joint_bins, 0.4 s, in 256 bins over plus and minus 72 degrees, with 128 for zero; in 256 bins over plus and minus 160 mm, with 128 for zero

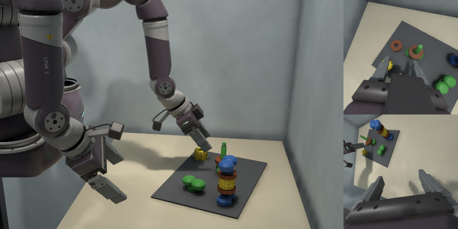R joints 41 -10 54 139 -78 -40 -145, 267 -181 162, 49 42 -77, 14 -90 -40, 94. L joints -5 28 36 108 19 -30 -19, 491 188 91, 58 11 -81, -2 -99 -15, 60. Torso joints 697. Base. Camera 367 -980 587, 2 94 -33, 100 -1 1

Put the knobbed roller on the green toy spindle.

128 128 128 128 127 128 128 255 156 137 155 124 85 70 150 164 128 128 128 128
